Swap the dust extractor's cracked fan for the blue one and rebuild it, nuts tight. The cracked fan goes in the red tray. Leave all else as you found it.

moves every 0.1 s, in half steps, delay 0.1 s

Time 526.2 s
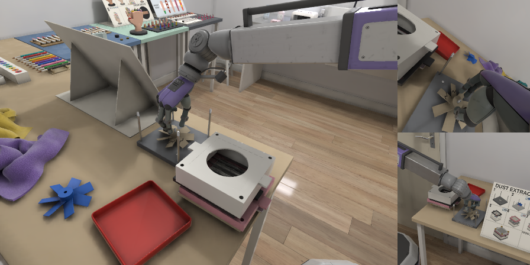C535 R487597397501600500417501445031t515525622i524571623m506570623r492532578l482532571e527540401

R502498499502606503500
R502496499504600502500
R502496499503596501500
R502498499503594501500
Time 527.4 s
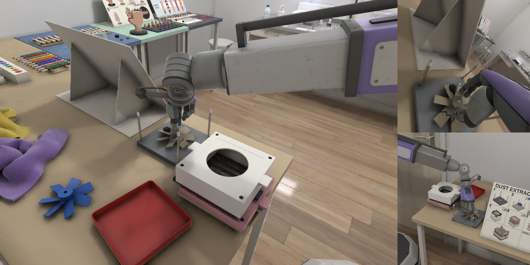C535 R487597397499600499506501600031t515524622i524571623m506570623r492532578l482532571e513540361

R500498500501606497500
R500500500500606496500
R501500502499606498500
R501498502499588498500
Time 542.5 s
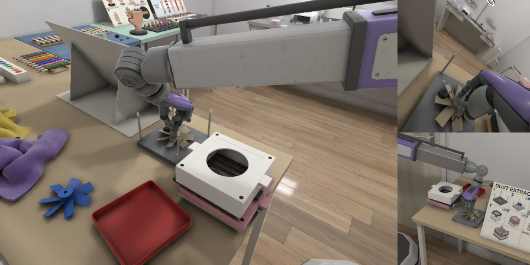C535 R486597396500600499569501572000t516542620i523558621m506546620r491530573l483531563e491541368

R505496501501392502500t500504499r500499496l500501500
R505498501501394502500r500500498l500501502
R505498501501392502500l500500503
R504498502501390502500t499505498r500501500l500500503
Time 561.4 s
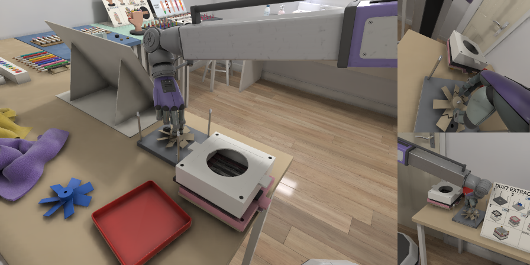C535 R487597396500600500531500405037t515521622i524574623m506574623r491532578l482532570e495541408

hold
R503498501
hold
Rt500502500i500497500m500497500
R503496501500504500500i500496499m500498499
R503494501500514500500t501509498i499493499m500494498r500499498l501500499
R502496499500548500500t500502500i500499500m500499500r500499500l500500501
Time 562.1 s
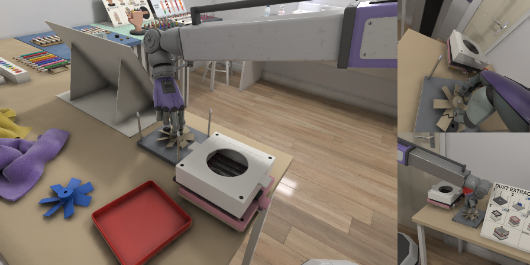C535 R487597396500600500530500405034t515523622i524571623m506572623r491532578l482532570e496542408

R503498501500584500500t500506499i499497500m500496500r500500499l501500500
R503498501499602503500t499497501i500502500m500501501r500500501l500501501
R503498501499606503500i500502500
R503496498501606502500t500497501
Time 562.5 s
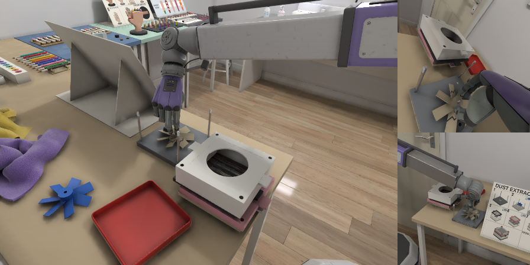C535 R487597397501600500479500402026t515528621i523568623m506569623r491531578l482532570e509541410

R503496501501606502500
R503496501501608502500r500500499
R502498499501606502500
R503498498501608502500
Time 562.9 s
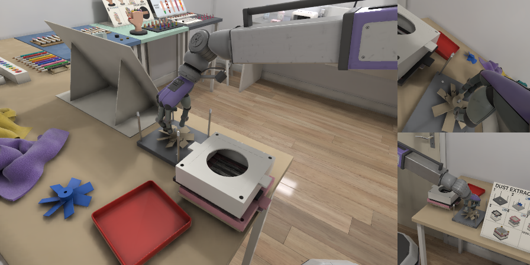C535 R487597397501600500417501445031t515525622i524571623m506570623r491531579l481533570e527540401

R503498498502606503500
R502496499504600502500
R502496499503594501500
R502496499503590501500
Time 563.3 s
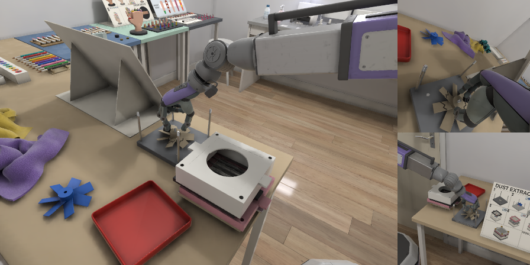C535 R487597397501600499402501519031t515524622i524571623m506570623r491531578l481533570e535540383

R501498497503590501500
R499498498503594501500
R500498500504602500500
R501496502503606498500
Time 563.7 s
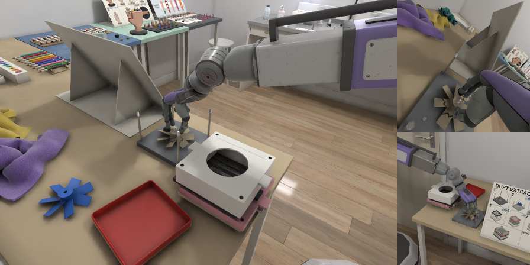C535 R487597396500600498434501576031t515524622i524571623m506570623r491531578l481533570e530540368

R501496502503608498500
R501498502503606498500
R500498500502606499500
R500498500501606497500
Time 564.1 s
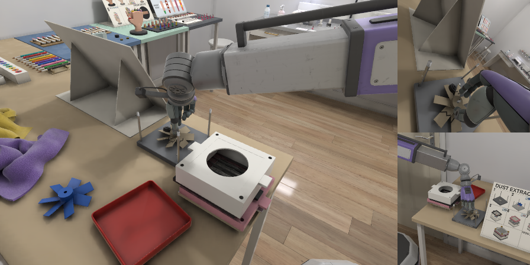C535 R487597396499600499506501600031t515524622i524571623m506570623r491531578l481533570e513540361

R500498500501606497500
R500498500501606497500
R501498502499606498500
R501498502498588497500
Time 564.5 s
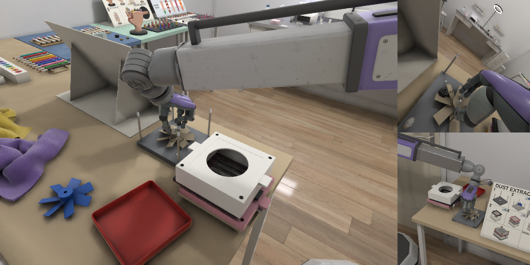C535 R487597396499600500580501559031t515524622i524571623m506570623r491531578l481533570e489541370

R501498502498546497500
hold
hold
hold
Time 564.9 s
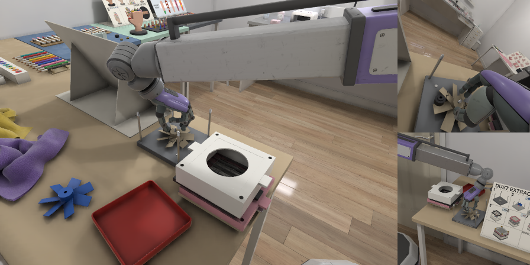C535 R487597396500600500594500533031t515524622i524571623m506570623r491531578l481533570e485542375

Rt500504500i500498500m500497500
Rt500506500i500496500m500495500
Ri500496500m500495500
Rt500505500i500496500m500495500
Rt500505500i500496500m500495500
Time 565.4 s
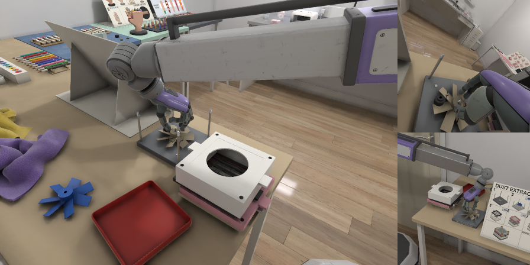C535 R487597396500600500594500533022t515529622i524567623m506566623r491531578l481533570e485542375

Rt500505500i500496500m500495500
Rt500505500i500495500m500495500
Rt500504500i500495499m500495500
Rt500504500i500495499m500495500
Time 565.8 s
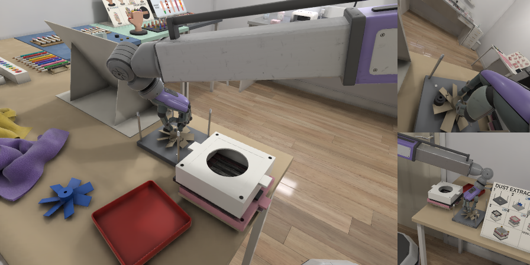C535 R487597396500600500594500533011t515535622i524563623m506560623r491531578l481533570e485542375

Rt500504500m500495500
Rt499505500i500499500m500495500
Rt499505500i500499500m500496500
R503498501500480500500t500500499i500497499
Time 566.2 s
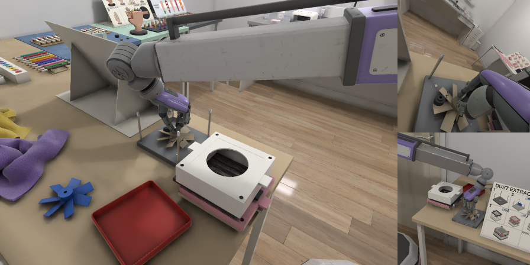C535 R487597396500600500594500533002t515539623i524558622m506554623r491531578l481533570e485542375

R504498500500440500500i500496499
R504498500501408502500t500499499
R504496500501396502500i500498500
R503496501501392502500t500503499i500501500m500498499
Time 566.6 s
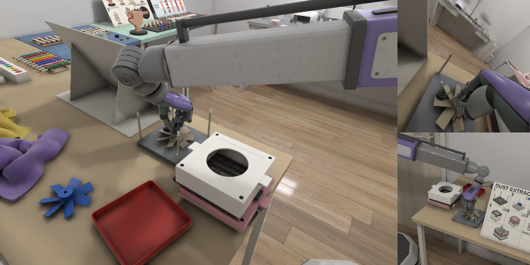C535 R487598396500600499575500566000t516538622i524554621m506551623r491531578l481533570e492541368

R503496501501392502500t501511496i499497499m500495497r500500497l501499499
R503498501501392502500t502518492i498493498m499491495r500499496l501499496
R503498501501394502500t502520491i498492497m499490495r500499496l502499496
R504496502501394502500r500499496l502500496
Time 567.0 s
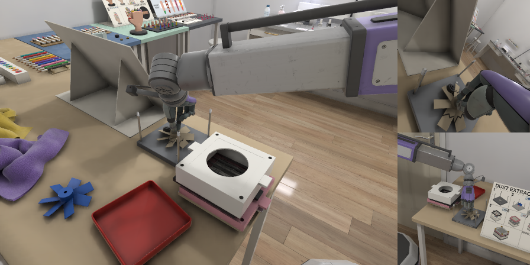C535 R487598396501600499507501600000t516541621i523552620m506547621r491531576l482532569e511541361

R505496504499392503500t501517492i499495498r500499496l502500496
R503496505499396503500t501515494i499496499m500499500r500499496l501500496
R503498505500404504500t500508496i500498499m501502501r500499496l501499496
R503498505500410504500t499503499i500499500m501504502r500499496
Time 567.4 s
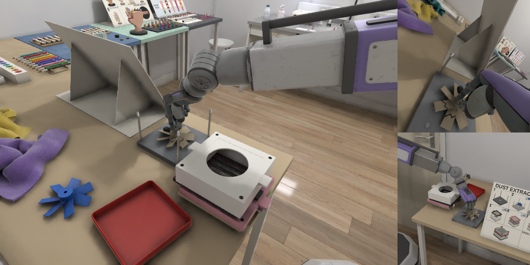C535 R487597396502600499435502576000t517544620i523552620m505543619r492530572l483531563e529540367

R501498506499410503500i500499500r500500497l500500501
R501498506498408501500t499504499r500501499l500500503
R500498504497402502500m500501501r500501500
R500498504497396502500m500501501r500501501l500500503
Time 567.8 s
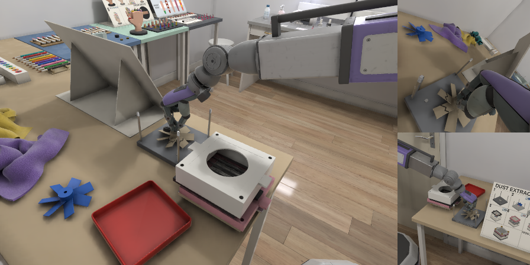C535 R487597396502600501402502520000t518543621i523553621m506545620r492529570l483531561e535540381

R500498504497394502500
R498498504497392502500
R498498504497392502500i500497499
R499500503498392501500t498505498l501501501
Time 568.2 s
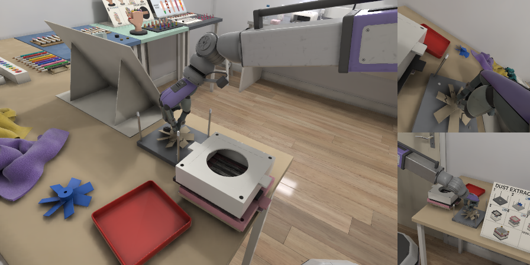C535 R487597396500600501421501438000t518543621i523554621m506545620r492530572l483531564e524541403

R499500503497392499500
R498498501499394498500
R498498501499394498500
R498500501499394498500
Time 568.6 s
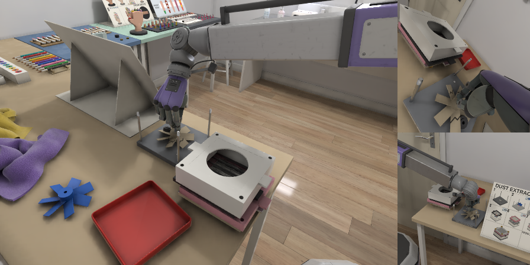C535 R488597396499600501478501402000t518544621i524554621m506545620r492530572l483531564e510541410

R498496501498424497500t498505498m500503501
R499490498498466497500t498506498i498496499m500502501
R499484498t498504498i499497499m500500501
R500480500500500500500t499505498m500501500
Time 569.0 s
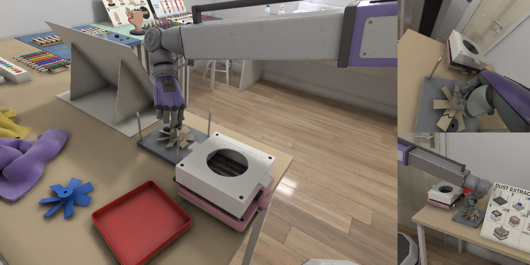C535 R487596397500600500531500405000t517544621i524554621m505546621r492530572l483531564e496541409

R503478501t499506498i499496499r500499498
R503480501t499507497i499495499m500501500l501500500
Rt499508496i498495498m500500499r500499497l501500499
R502494499t500508496r500499496l501500498
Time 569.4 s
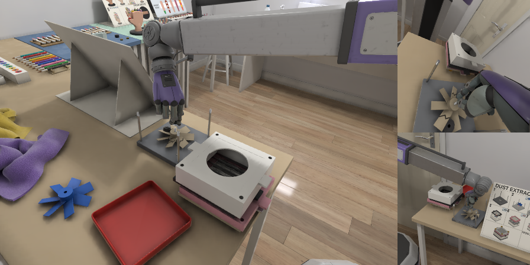C535 R487593396500600500531500405000t517545621i524554621m505546620r492530571l483531564e496538408

Rt499500500i499498500m501503502r500499496l501500497
Rr500500497l501500499
Ri500498499m500503502l500500501
Rt498497500i500501500m500507502r499501501l500500502
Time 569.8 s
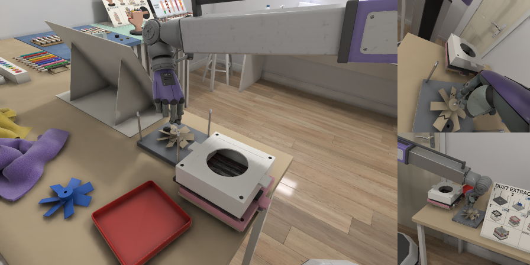C535 R487592396500600500531500405000t517544621i524555621m506546621r492529568l483531560e496537408

Rt498487501i501510502m500517503r499500503l500501504
Rt498479501i501519502m500526503r499502505l500501505
Rt499480501i500517502m500521501r500502505
R503498501i499511500m500512499r500502504
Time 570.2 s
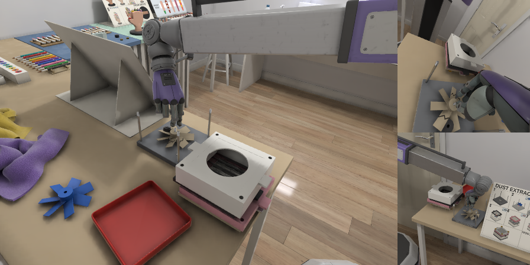C535 R487592396500600500531500405014t515534622i524563623m506562624r492530572l482531564e496537408

Ri499503500l500501502
Rr500500502l500501502
Rl500501502
Rl500500502
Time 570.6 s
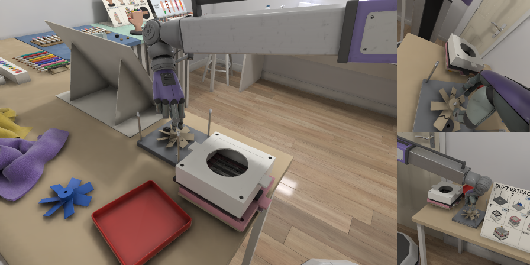C535 R487592396500600500531500405037t515521622i524573623m506574623r492532577l482532568e496537408

Rr500500502l500500503
Rl500500503
Rl500500502
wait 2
R502506499
R502512499
R503518501
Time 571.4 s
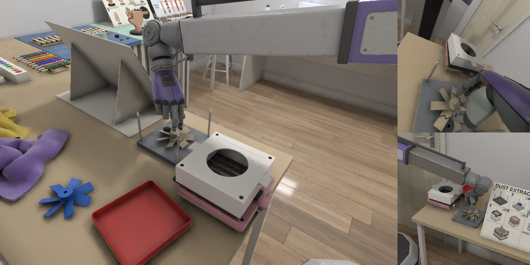C535 R487593396500600500531500405037t515521622i524573623m506574623r492532579l482532570e496538408

R503518501
R503514501
R502508499
hold
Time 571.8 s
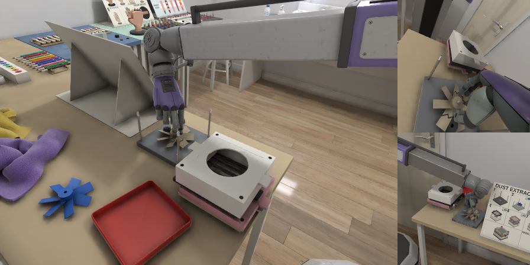C535 R487597396500600500531500405037t515521622i524573623m506574623r492532579l482532570e496541408

hold
R503498501
hold
R503498501500506500500i500501500
R503498501500544500500t500497500i500504500m500503500
R503498501500584500500
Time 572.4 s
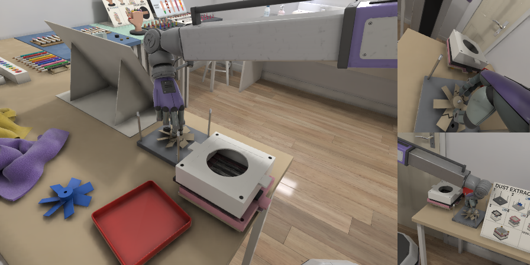C535 R487597396500600500530500404038t515521622i524573623m506574623r492532579l482532570e496542409

R504496500501604502500
R503496498501610502500
R502498499499608503500
R503498501499608503500
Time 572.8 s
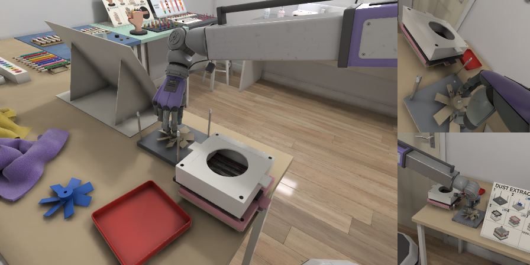C535 R487597396501600501462501407044t515519622i524577623m506577623r492532579l482532570e513541409

R503496501501610502500
R503496498501610502500
R503498498501610502500
R503498501501606502500
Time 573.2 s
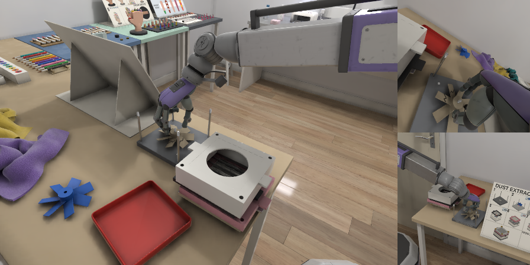C535 R487598396501600499407501462044t515518622i524577623m506577623r492532579l482532570e530541396

R502496499504602502500
R502496499504596502500
R501496497503590501500
R501498497503588501500
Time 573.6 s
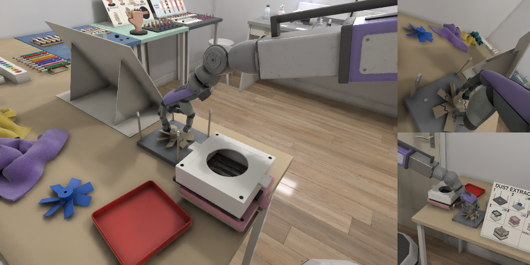C535 R487598397501600499407501535044t515518622i524577623m506577623r492532579l482532570e535540379

R500496500503592501500
R500496500504600500500
R500496500503606498500
R499498503503608498500
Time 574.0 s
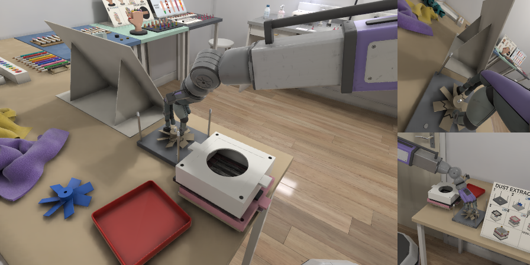C535 R487598396500600498450501586044t515518622i524577623m506577623r492532579l482532570e527540365

R499498503502610499500
R500496500502610499500
R502496499503596498500
R503496501502554496500
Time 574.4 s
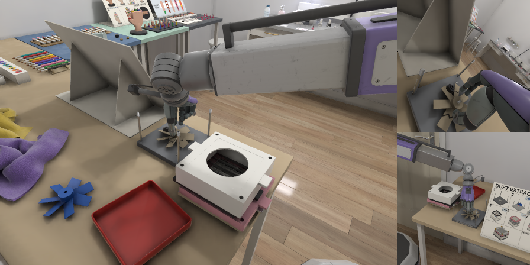C535 R487597396499600499527501596044t515518622i524577623m506577623r492532579l482532570e507541361

R501498502501520497500
R503498501499504498500
hold
hold
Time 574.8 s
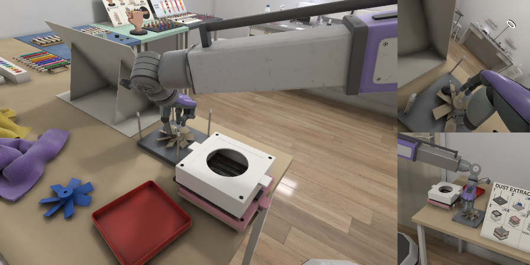C535 R487597396500600500549500587044t515518622i524577623m506577623r492532579l482532570e500541363

R501506502
R500516500
R502520499
R503516501
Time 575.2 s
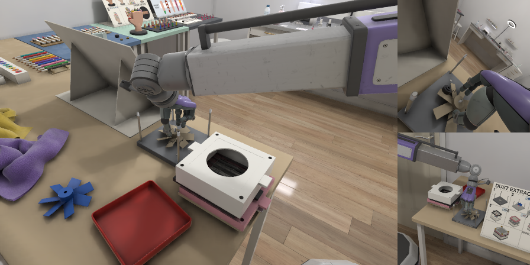C535 R487599396500600500549500587044t515518622i524577623m506577623r492532579l482532570e500543363

R503508501
hold
hold
Rt500503500i500493500m500498500
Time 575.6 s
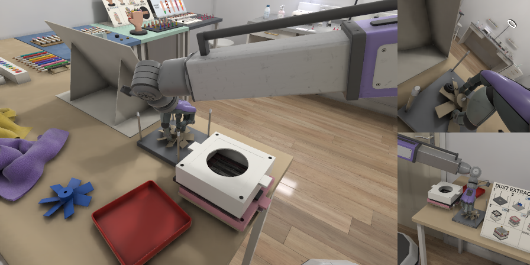C535 R487602396500600500549500587044t515518622i524577623m506577623r492532579l482532570e500545363

Rt500506500i500490500m500495500
Ri500490500
Rt500505500i500490499m500495500
Rt500504500i500490499m500495500
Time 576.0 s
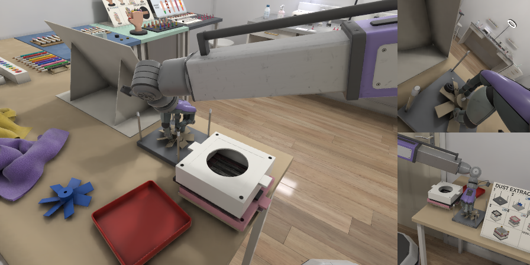C535 R487602396500600500549500587033t515523622i524569624m506573623r492532579l482532570e500545363

Rt500504500m500495500
Rt500504500i500498500m500495500
Rt500505500m500495500
Rt500501500m501495500
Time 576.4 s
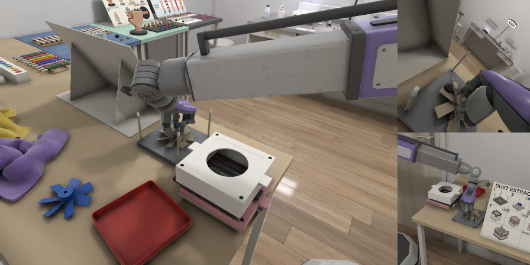C535 R487602396500600500549500587025t515526622i525564623m506567623r492532579l482532570e500545363

Rt500505498i499495499m500498499r500499499
Rt501513496i498491498m500495497r500499496l501500498
Rt502521493i498487497m499491496l502499496
Rt502522493i498486497m500490496r500499496
Rm500490496r500499496l502499496
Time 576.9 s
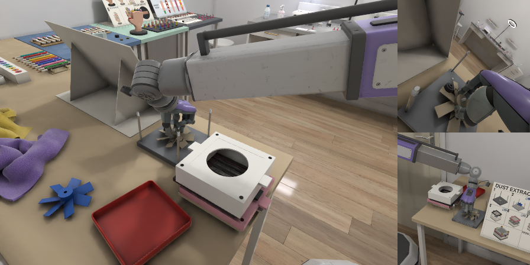C535 R487602396500600500549500587021t515528622i525563623m506565622r492531575l483531567e500545363

Rr500499496l501499496
Rt503521492i497488497r500499496l501499496
Rr500499496l501499496
Rr500499496l501500497
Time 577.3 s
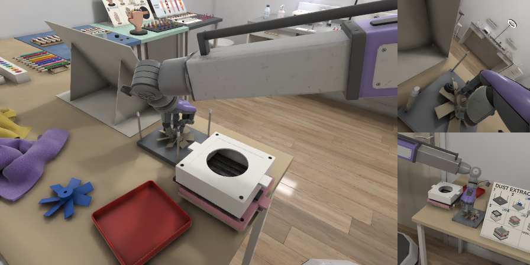C535 R487602396500600500549500587021t515528622i525563623m506565622r492530572l483530563e500545363

R503496501r500499496l501500497
R503494501r500499496
R502492499500502500500r500499496l500501498
R502492499500504500500
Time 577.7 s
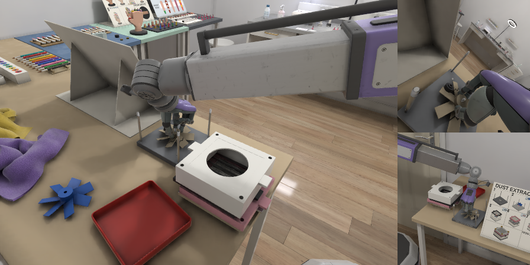C535 R487601396500600500550500587021t515528622i525563623m506565622r492528567l484530558e500544363

R503494501500506500500
R503494501500508500500r500500497l500500499
R502492499500510500500
R502492499500510500500
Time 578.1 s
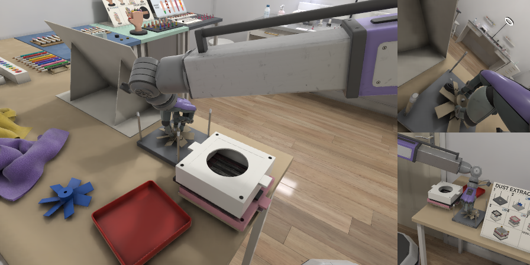C535 R487600396500600500555500584021t515528622i525563623m506565622r492528565l483531556e498544363

R503494501500512500500
R503494501500514500500
R503496501500514500500
R503496501500514500500
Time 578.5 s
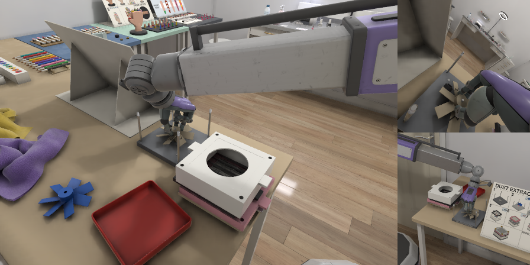C535 R487599396501600500561500579021t515528622i525563623m506565622r492528564l483531556e496543364

R502496499500514500500
R502496499500514500500
R503496501498514501500
R503496501498514501500
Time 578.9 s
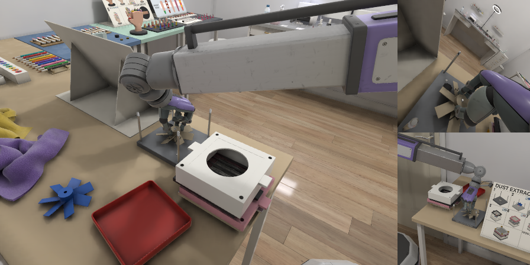C535 R487599396501600500569499572021t515528622i525563623m506565622r492528564l483531556e494543366

R502496499500514500500
R500498500500514500500
R500498500500512500500
R503496501500514500500
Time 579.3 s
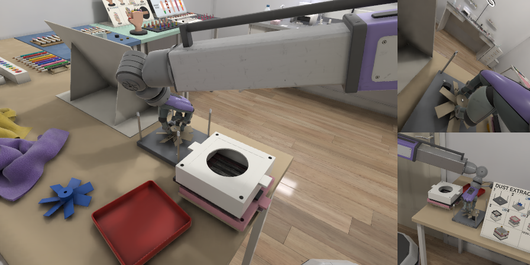C535 R487599396500600500576500565021t515528622i525563623m506565622r492528564l483531556e492543367

R503496501500514500500
R502498499500514500500
R502498499500512500500
R503498501500510500500t504521493r499501498
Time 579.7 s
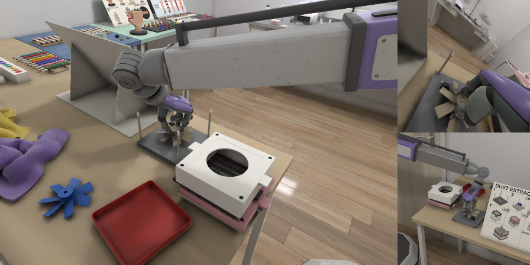C535 R487599396501600500582499557021t515528622i525563623m506565622r492528564l483531556e489543369

hold
hold
hold
hold
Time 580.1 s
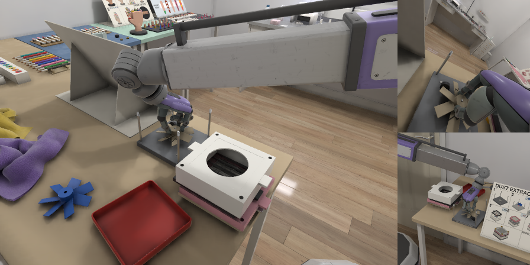C535 R487599396501600500584499554021t516528622i524563623m506565622r492529564l483531556e489543370

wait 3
R500498500499504503500
R500498500501508502500
R502498499500510500500
R502498499500510500500
